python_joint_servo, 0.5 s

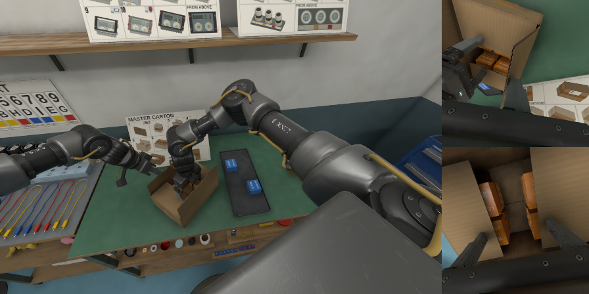R joints 89 9 -121 86 -58 0 -39, 522 -107 110, 1 0 -100, 45 -89 0, 110. L joints 87 10 -106 70 -48 14 94, 606 -5 191, 2 -46 -89, 88 44 -21, 0. Torso joints 856. Base. Head -29 45. Camera 121 -40 754, 61 -34 -71, -49 -87 0
right.servo_j([1.549, 0.159, -2.117, 1.510, -1.019, 0.005, -0.679])
right.gripper.move(0.110)
left.servo_j([1.516, 0.171, -1.856, 1.225, -0.839, 0.248, 1.643])
left.gripper.move(0.000)
torso.move(0.856)
base.move(0.000, 0.000, 0.000)
head.move(-0.510, 0.790)

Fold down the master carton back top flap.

right.servo_j([1.544, 0.158, -2.118, 1.503, -1.014, 0.007, -0.684])
left.servo_j([1.412, 0.159, -1.823, 1.223, -0.816, 0.278, 1.667])
